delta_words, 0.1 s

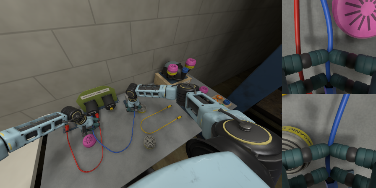R -55 627 420, -1 100 2, -96 0 -29, 0, tips 19 -6 108, 19 7 108, -19 9 109, -19 -8 109. L -324 627 277, 10 99 12, -92 14 -36, 0, tips 18 6 108, 19 -7 108, -19 -9 109, -19 9 109. Base. Camera 672, 0 73 69, 100 0 0

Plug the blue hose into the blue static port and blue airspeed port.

R left 8 away 15 tipaway 0t500509493i500487489m500484487r500515487 L left 8 away 15 tipaway 0t500491493i500513489m500515487r500486488 B500500500
